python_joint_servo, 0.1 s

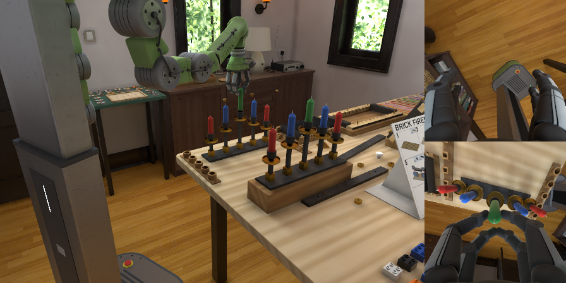R joints 0 18 56 42 112 157 -58, 598 -193 276, 1 0 -100, -99 16 -1, 15, tips 19 -16 146, 18 15 146, -18 7 146, -18 -3 146. L joints 80 -12 4 123 65 -154 119, 129 464 99, 0 0 -100, 70 -71 0, 126, tips 18 74 147, 18 -74 147, -18 -74 147, -18 74 147. Torso joints 765. Base. Camera -508 -865 599, 74 54 -40, 59 -81 -2
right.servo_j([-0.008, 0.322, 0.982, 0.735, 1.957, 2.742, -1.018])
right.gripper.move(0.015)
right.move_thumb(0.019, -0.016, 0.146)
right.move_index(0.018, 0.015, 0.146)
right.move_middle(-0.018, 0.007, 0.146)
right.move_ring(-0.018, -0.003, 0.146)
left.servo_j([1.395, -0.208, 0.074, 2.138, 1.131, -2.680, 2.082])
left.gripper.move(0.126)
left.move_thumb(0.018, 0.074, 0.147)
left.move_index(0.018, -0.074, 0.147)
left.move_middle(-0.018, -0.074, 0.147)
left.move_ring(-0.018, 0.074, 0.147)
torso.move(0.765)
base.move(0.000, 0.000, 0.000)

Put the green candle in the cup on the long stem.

right.servo_j([-0.008, 0.325, 0.962, 0.748, 1.968, 2.731, -1.007])
right.gripper.move(0.000)
right.move_thumb(0.019, 0.002, 0.137)
right.move_index(0.018, -0.013, 0.132)
right.move_middle(-0.018, -0.020, 0.130)
right.move_ring(-0.018, 0.025, 0.128)
